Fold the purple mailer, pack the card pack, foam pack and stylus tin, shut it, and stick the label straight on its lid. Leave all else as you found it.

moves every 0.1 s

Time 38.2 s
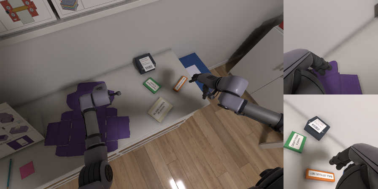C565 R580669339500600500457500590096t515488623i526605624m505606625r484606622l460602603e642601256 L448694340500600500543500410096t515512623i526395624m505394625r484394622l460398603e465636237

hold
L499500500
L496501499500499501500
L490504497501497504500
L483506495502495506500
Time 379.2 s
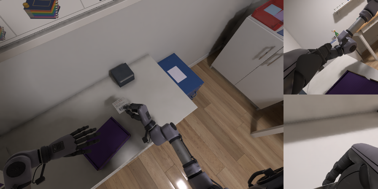C565 R479672309409521536512432572000t514541624i521551625m505545563r488543556l472540551e564653214 L434670263538591518418542460028t556396574i530358599m505347602r480355597l456378585e422644172

Rr500499502l500499502 B492503507
Rm500499503 B479508519
Rl500499502 B464512532
B452516541
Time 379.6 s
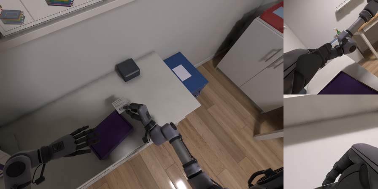C565 R477673303408521533510432572000t515541624i521551625m505544566r488542558l473539553e564654212 L433672255537591519419542458028t556396574i530358599m505347602r480355597l456378585e423646169

B446517546
B448517545
B455515541
B465512531
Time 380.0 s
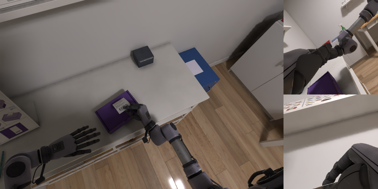C565 R476674306408521534511432572000t515541624i521551625m505544566r488542558l473539554e563654214 L432672259538591519419542459028t556396574i530358599m505347602r480355597l456378585e421646172

B478507520
B492502507
hold
hold
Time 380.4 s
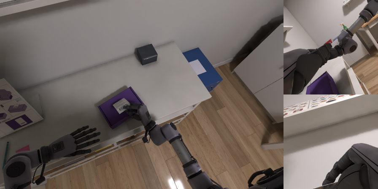C564 R478669312409521535512432572000t515541624i521551625m505544566r488542558l473539554e563650217 L433667266538591518419542460028t556396574i530358599m505347602r480355597l456378585e421641175

hold
hold
hold
R495507508 L499507513500498501500
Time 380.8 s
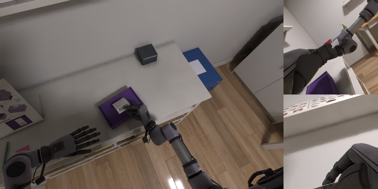C564 R478669312409521535512432572000t515541624i521551625m505544566r488542558l473539554e563650217 L433667266538591518418542460028t556396574i530358599m505347602r480355597l456378585e421641175

R490515515501500501500 L499514526499497501500
R489517519 L499518537499496502500
R491517515500501500500 L498520540499495503500
R496515507498500499500 L498521540499495503500
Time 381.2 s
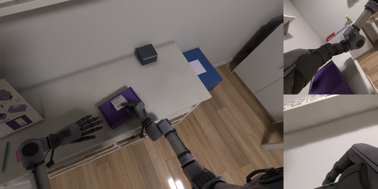C564 R473677319409520536513432572000t515541624i521551625m505544566r488542558l473539554e559651227 L432676282534592519420539454029t556396574i530358599m505347602r480355597l456378585e430646191

R500513500497500498500 L498522541499495503500
R502512498497500497500 L499522542499495503500
R502511496496500497500 L498521540499494503500
R503510496496500497500 L498518536499495503500
